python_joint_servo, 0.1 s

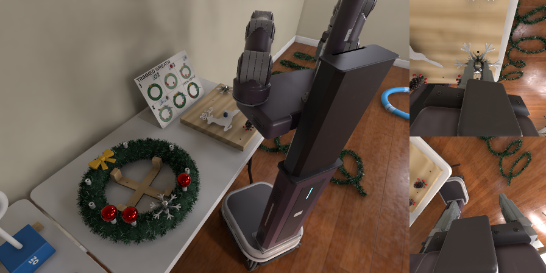R joints 44 9 40 94 0 36 -44, 316 -441 1066, 0 0 -100, 0 -100 0, 94. L joints -36 69 15 60 0 37 59, 463 -105 871, 0 1 -100, 38 -92 -1, 20. Torso joints 831. Base. Camera -548 635 1652, 66 -29 -70, -40 -92 0
right.servo_j([0.777, 0.160, 0.703, 1.644, -0.001, 0.636, -0.776])
right.gripper.move(0.094)
left.servo_j([-0.630, 1.208, 0.254, 1.044, -0.004, 0.640, 1.025])
left.gripper.move(0.020)
torso.move(0.831)
base.move(0.000, 0.000, 0.000)

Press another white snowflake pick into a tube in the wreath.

left.servo_j([-0.629, 1.210, 0.253, 1.042, -0.004, 0.641, 1.025])
left.gripper.move(0.000)
